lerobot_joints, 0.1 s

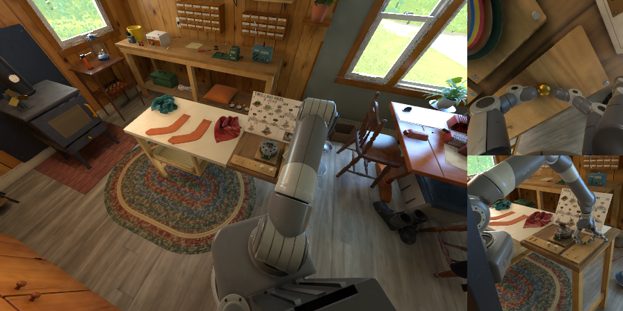R joints 37 63 -5 77 -5 48 21, 552 -420 12, 0 0 -100, 20 -98 0, 28, tips 0 -27 158, 30 124 157, 0 24 160, -30 125 157. Torso joints 865. Base. Camera 12 137 895, 59 -16 -79, -26 -97 0
{"j1.pos": 37.2, "j2.pos": 62.7, "j3.pos": -5.1, "j4.pos": 76.8, "j5.pos": -5.4, "j6.pos": 47.6, "j7.pos": 21.0, "grip.pos": 18, "thumb_x.pos": 0.0, "thumb_y.pos": -26.5, "thumb_z.pos": 157.6, "index_x.pos": 30.3, "index_y.pos": 124.2, "index_z.pos": 157.2, "middle_x.pos": 0.0, "middle_y.pos": 24.3, "middle_z.pos": 160.1, "ring_x.pos": -30.3, "ring_y.pos": 124.7, "ring_z.pos": 157.0, "t1.pos": 864.8, "forward.pos": 0.0, "left.pos": 0.0, "turn_left.pos": 0.0}

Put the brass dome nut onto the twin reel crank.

{"j1.pos": 37.2, "j2.pos": 62.7, "j3.pos": -5.1, "j4.pos": 76.9, "j5.pos": -5.4, "j6.pos": 47.6, "j7.pos": 21.0, "grip.pos": 11, "thumb_x.pos": 0.0, "thumb_y.pos": -20.5, "thumb_z.pos": 157.6, "index_x.pos": 30.3, "index_y.pos": 124.0, "index_z.pos": 157.7, "middle_x.pos": 0.0, "middle_y.pos": 19.3, "middle_z.pos": 160.1, "ring_x.pos": -30.3, "ring_y.pos": 124.3, "ring_z.pos": 157.7, "t1.pos": 864.8, "forward.pos": 0.1, "left.pos": 0.0, "turn_left.pos": 0.0}
